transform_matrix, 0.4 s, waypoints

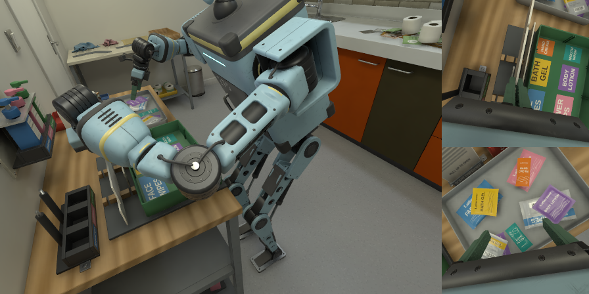R 397 -445 934, 40 -13 -91, -34 -94 -1, 110. L 552 40 957, 3 -42 -91, -100 -6 -1, 4. Base. Camera 440 701 1352, -29 -75 -59, -90 42 -9
right matrix: 0.851 -0.342 0.399 0.397 -0.315 -0.940 -0.135 -0.445 0.421 -0.011 -0.907 0.934; gripper: 0.110
left matrix: 0.055 -0.998 0.032 0.552 -0.905 -0.064 -0.422 0.040 0.423 -0.006 -0.906 0.957; gripper: 0.004
base: 0.000 0.000 0.000

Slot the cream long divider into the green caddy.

right matrix: 0.850 -0.342 0.400 0.397 -0.315 -0.940 -0.135 -0.445 0.422 -0.011 -0.907 0.934
left matrix: 0.056 -0.998 0.027 0.387 -0.905 -0.062 -0.422 0.033 0.423 -0.001 -0.906 0.947; gripper: 0.000
